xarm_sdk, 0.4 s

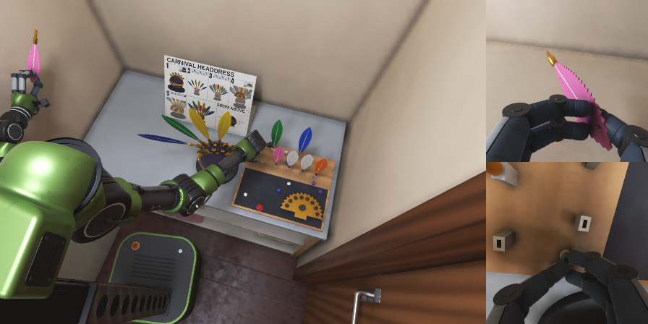R 530 -504 836, -9 0 -100, -99 -8 9, 0, tips 0 -7 145, 12 9 147, -12 4 145. L 558 263 1273, 92 5 38, 38 1 -93, 0, tips 0 22 146, 12 13 123, -12 14 121. Base. Camera -46 -524 2022, 42 5 -91, 11 -99 0
right.set_servo_cartesian([529.6, -504.3, 835.6, 174.9, 0.1, -85.2])
right.set_gripper_position(0)
right.move_thumb(0.0, -6.9, 144.5)
right.move_index(11.5, 9.5, 147.3)
right.move_middle(-11.5, 4.5, 144.9)
left.set_servo_cartesian([558.0, 262.8, 1273.5, -67.9, -0.6, -87.2])
left.set_gripper_position(0)
left.move_thumb(0.0, 21.8, 145.6)
left.move_index(11.5, 12.7, 123.4)
left.move_middle(-11.5, 14.1, 121.1)
base.move(0.0, 0.0, 0.0)

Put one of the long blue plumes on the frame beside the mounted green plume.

right.set_servo_cartesian([530.3, -504.6, 856.4, 174.9, 0.2, -85.2])
right.move_thumb(0.0, 1.1, 140.6)
right.move_index(11.5, 0.4, 143.2)
right.move_middle(-11.5, 1.7, 144.0)
left.set_servo_cartesian([558.1, 262.8, 1273.5, -67.7, -0.6, -87.2])
left.set_gripper_position(2)
left.move_thumb(0.0, 8.5, 141.1)
left.move_index(11.5, 15.1, 122.5)
left.move_middle(-11.5, 17.2, 119.9)
